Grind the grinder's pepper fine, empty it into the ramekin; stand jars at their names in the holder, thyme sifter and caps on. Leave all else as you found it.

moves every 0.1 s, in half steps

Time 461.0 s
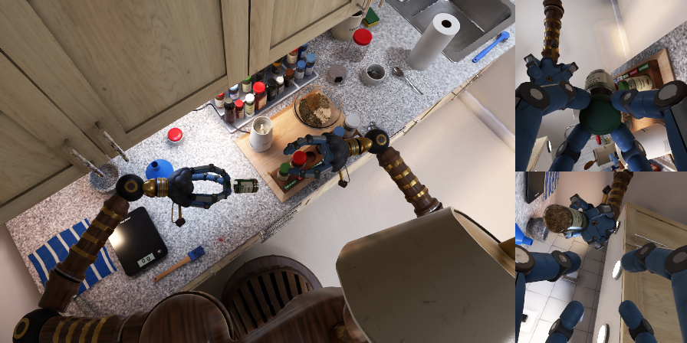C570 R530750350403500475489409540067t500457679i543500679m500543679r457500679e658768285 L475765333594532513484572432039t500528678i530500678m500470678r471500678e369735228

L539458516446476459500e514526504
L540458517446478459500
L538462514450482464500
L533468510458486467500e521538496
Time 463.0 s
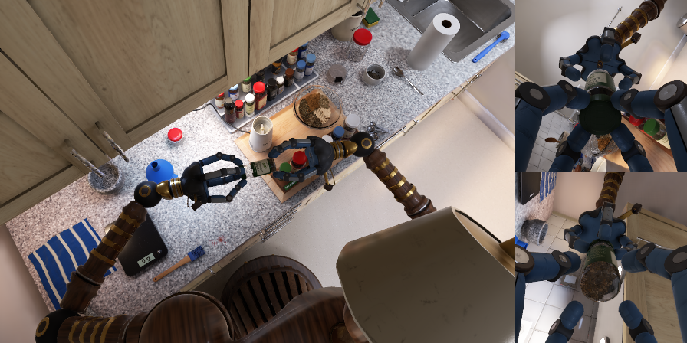C570 R516750347403500474489409540067t500457679i543500679m500543679r457500679e654771289 L488750339597500525525514404039t500528678i530500678m500470678r471500678e375746227

R468500489
R480498491
R492498494
hold
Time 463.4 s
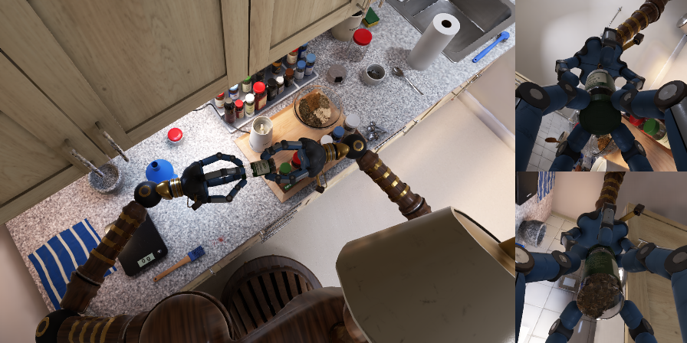C570 R511750345403500475489409540067t500457679i543500679m500543679r457500679e652772291 L488750339597500525525514404039t500528678i530500678m500470678r471500678e375746227

hold
Rt500501500i498500500m500498500r501500500
Rt500505500i495500500m500494500r505500500 L501498498
Ri495500500
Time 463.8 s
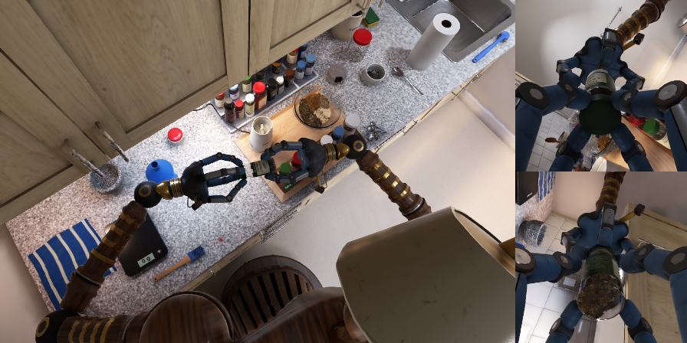C570 R511750345403500475489409540060t500460679i540500679m500540679r459500679e652772291 L488750339597500525525514404039t500528678i530500678m500470678r471500678e375746227

Rt500505500i495500500m500494500r505500500
Rt500505500i494500500m500494500r505500500
Rt500505500i495500500m500494500r505500500
Rt500505500i494500500m500494500r505500500
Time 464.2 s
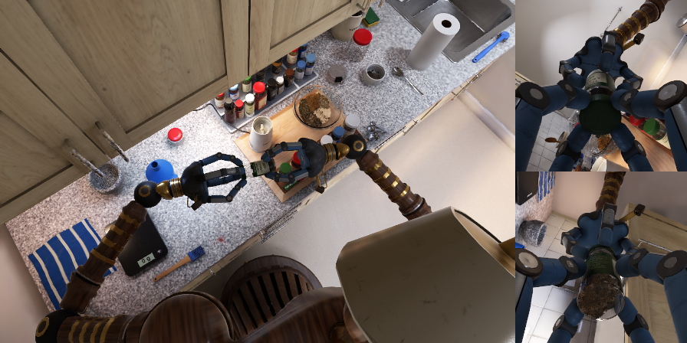C570 R511750345403500475489409540047t500466679i534500679m500533679r465500679e652772291 L488750339597500525525514404039t500528678i530500678m500470678r471500678e375746227

Rt500505500i494500500m500494500r505500500
Rt500505500i494500500m500494500r505500500
Rt500505500i497500500m500499499r502500500
Rt500508497i487500495m500486494r512500495
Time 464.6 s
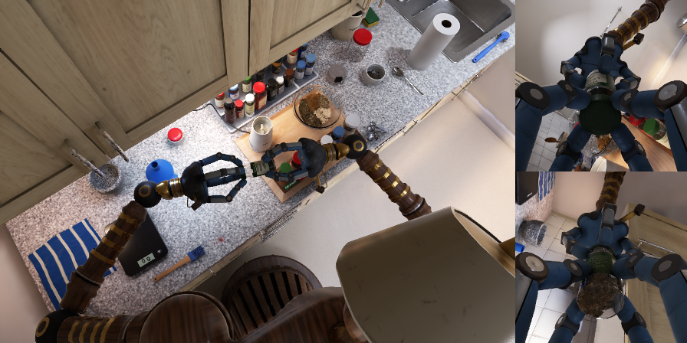C570 R511750345403500475489409540041t500470679i531500680m500531680r467500680e652772291 L488750339597500525525514404039t500528678i530500678m500470678r471500678e375746227

Rt500520489i470500483m500469483r530500484
Rt500530482i456500471m500455471r543500472
Rt500531481i455500469m500454468r545500470
Rt500530481
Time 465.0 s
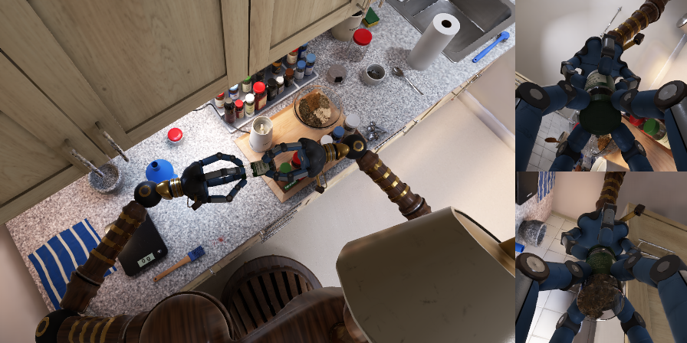C570 R511750345403500475489409540037t500472678i528500679m500529679r469501679e652772291 L488750339597500525525514404039t500528678i530500678m500470678r471500678e375746227

hold
hold
Li459498473m501544470r542502472
hold
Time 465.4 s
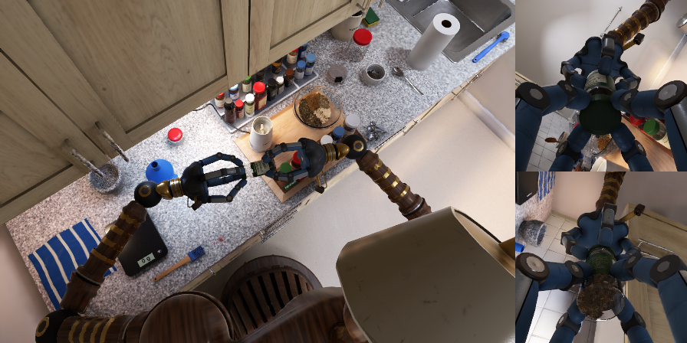C570 R511750345403500475489409540037t500472678i528500679m500529679r470501679e652772291 L488750339597500525525514404039t500528678i530500678m500470678r471500678e375746227

hold
hold
R503498499492500499500 L501498498508500501500
R503498499480500496500 L501498498520500504500
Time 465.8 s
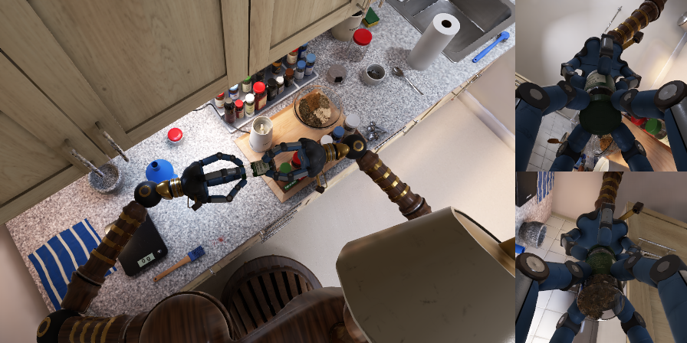C570 R511750345403500475489410542037t500472678i528500679m500529679r470501679e652772291 L488750339597500525525517405039t500528678i529499678m499470678r471500678e376747227

R503498497465500490500 L502498496535500509500
R503498497452500486500e525472524 L502498496549500512500e525534491
R503498499437500484500 L501498498563500516500
R501500498427500482500e532458533 L501498498572500520500e539550490
